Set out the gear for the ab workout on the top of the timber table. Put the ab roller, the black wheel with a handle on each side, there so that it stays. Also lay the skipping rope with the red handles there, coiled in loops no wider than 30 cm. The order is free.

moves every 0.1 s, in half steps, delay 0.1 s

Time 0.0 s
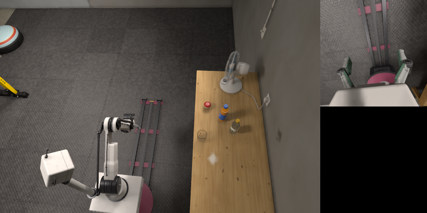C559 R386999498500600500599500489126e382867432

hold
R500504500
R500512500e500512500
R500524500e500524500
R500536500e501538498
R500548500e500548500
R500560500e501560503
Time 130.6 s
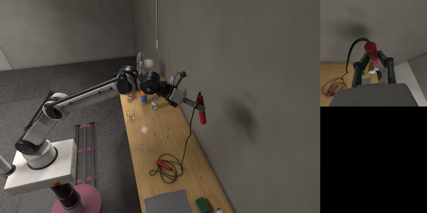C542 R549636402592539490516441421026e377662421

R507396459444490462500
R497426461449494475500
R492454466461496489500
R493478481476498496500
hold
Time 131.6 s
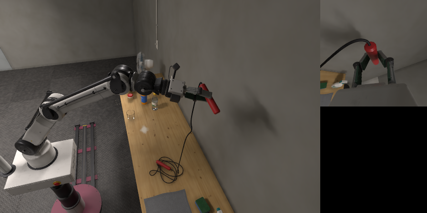C542 R549618393598515486506413450026e375660419

hold
hold
hold
hold
hold
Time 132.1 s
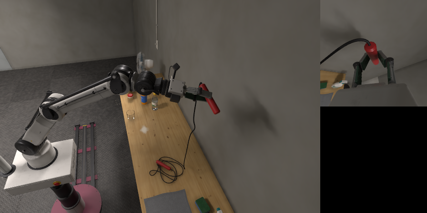C542 R549618393598515486506414450026e375660419

hold
hold
hold
hold
hold
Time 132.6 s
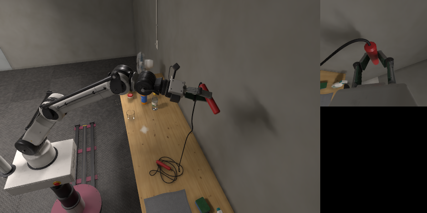C542 R549618393598515486506414450026e375660419

hold
hold
hold
hold
R494500489489500504500
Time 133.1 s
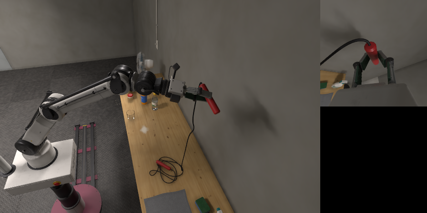C542 R549618393598515486506414450026e375660419

R486504475480500511500
R475522457468498521500
R467544446462498532500
R463566443465496541500
R460580447470496548500
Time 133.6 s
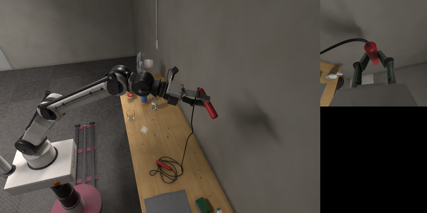C542 R545623386596524483518407467026e372658416

R455588456477496549500
R447590468484494548500
R438586483486492544500
R430584494489492541500
R424578503492490537500
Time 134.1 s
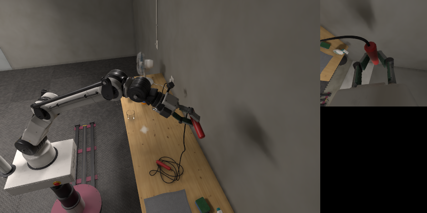C542 R535641379584551482548414483026e366653415

R419572512492490533500
R415566520493490531500
R414562526493490529500
R416560530493488527500
R415558534494488523500
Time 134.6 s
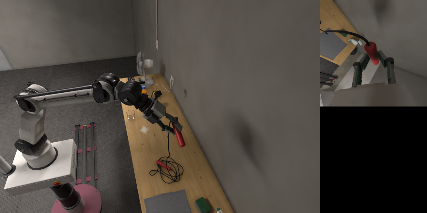C542 R517656382572568484567426492026e350644419

R415556536494486521500
R416556538494486521500
R418556543494486521500
R421558545494486521500
R425560548494484521500
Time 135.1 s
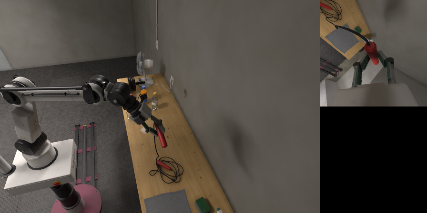C542 R500668390563577487578437502026e335638423

R426560550494482521500
R434564554495480519500
R440568557495478519500
R449572562495476519500
R459576562495476519500
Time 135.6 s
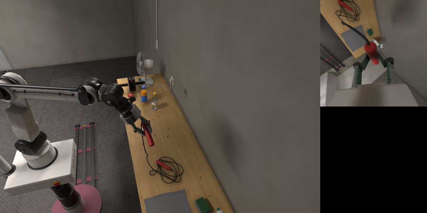C542 R485682401553584491584449517026e325635426

R473580562497478520500
R485584562497480518500
R500588559499486518500
R513590555501492516500
R527590545506500515500
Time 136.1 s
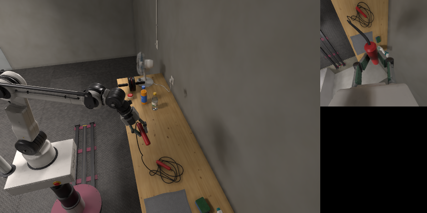C542 R481699414543590496587460530026e328635427

R538588539508508514500
R548588530510518512500
R555586522512526510500
R558586514515534509500
R563582511517540509500
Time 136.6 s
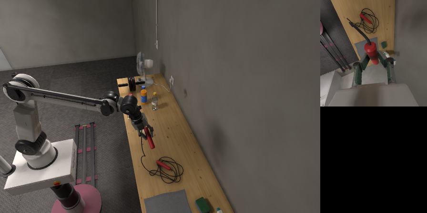C542 R490718421534594498592467518026e344641428

R565582509517546507500
R568580508517548507500
R568580508517552507500
R568578508517554507500
R569580510515554505500
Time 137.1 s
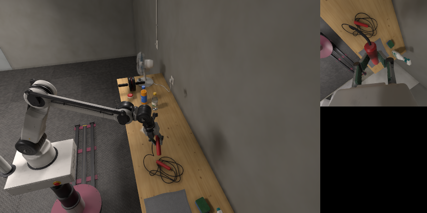C542 R504736423528596499594472482026e364651427

R569580510515554505500
R569578512515556505500
R567580513515558505500
R564582517515558505500
R561584521515560505500
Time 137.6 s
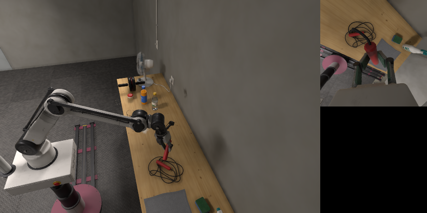C542 R519753426524597499579480442026e381665428

R557584522515562505500
R553588521515566505500
R545592522515568507500
R535594520515572509500
R519596519514576515500
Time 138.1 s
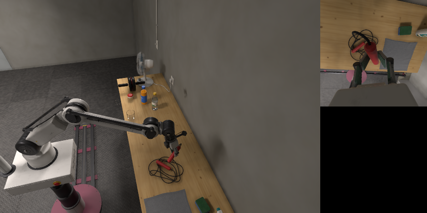C542 R530772430520598500544491411026e395682430

R503594517513578520500
R485590516511576528500
R471586513512574535500
R459584513514572539500
R449582512518570540500
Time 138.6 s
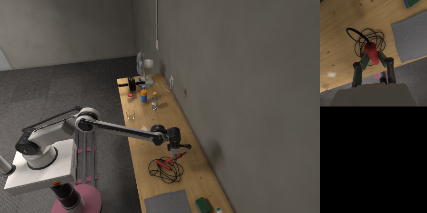C542 R529791434502600502490502401026e405699430

R441580512520568540500
R435580511523568541500
R431578511526566539500
R430578508528564537500
R432574507527558531500
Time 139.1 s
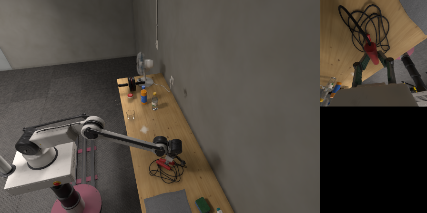C542 R516809436480595522442507419026e409709425

R436570505526554527500
R442564504521550522500
R449560501517546517500
R453556500514540513500
R460554499510536510500
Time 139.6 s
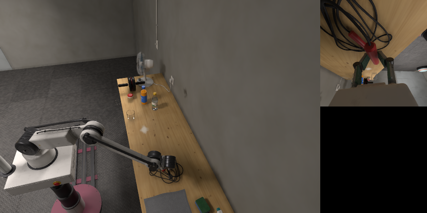C542 R503823437477586545415505448026e408710419

R464552498509532508500
R468550499505528507500
R472548497503524505500
R476544498501520504500
R482542499499516504500
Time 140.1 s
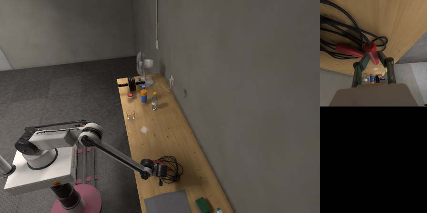C542 R496834437484583554405503468026e408710416

R488538500499512506500
R492526499
hold
hold
hold
